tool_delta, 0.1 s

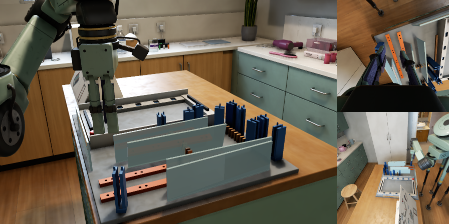R -122 225 536, 0 100 1, -6 -1 100, 36. Base. Camera 405, -1 37 93, 100 3 0

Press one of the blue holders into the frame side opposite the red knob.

R485458515501500507500 B500500500
